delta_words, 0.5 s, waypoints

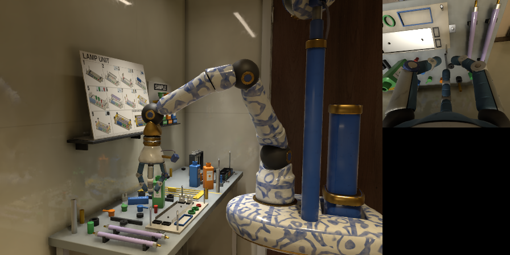R -135 292 1000, -3 100 0, -84 -2 -55, 24, tips 0 -20 146, 17 10 147, -18 10 146. Base. Camera 430, 0 8 100, 100 0 0

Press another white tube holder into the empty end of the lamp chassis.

R left 45 down 17 away 89 tipnear 3 cw 38 tipleft 11 open 1t500501500i500500500m500500500 B500500500
